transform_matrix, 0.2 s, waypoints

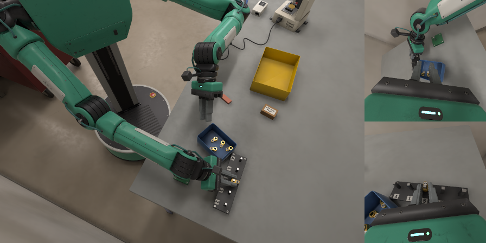R 826 194 37, 50 66 -56, 80 -60 0, 17. L 620 200 177, 63 -37 -68, -77 -21 -60, 21. Camera 920 -32 856, -42 20 -88, 49 87 -3
right matrix: 0.332 0.799 0.501 0.826 0.446 -0.601 0.663 0.194 0.831 0.003 -0.556 0.037; gripper: 0.017
left matrix: -0.080 -0.773 0.629 0.620 -0.903 -0.211 -0.374 0.200 0.422 -0.598 -0.681 0.177; gripper: 0.021

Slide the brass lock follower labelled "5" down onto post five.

right matrix: 0.332 0.800 0.500 0.826 0.446 -0.600 0.664 0.194 0.831 0.002 -0.556 0.032; gripper: 0.000
left matrix: -0.081 -0.773 0.629 0.620 -0.903 -0.211 -0.374 0.200 0.422 -0.598 -0.681 0.177
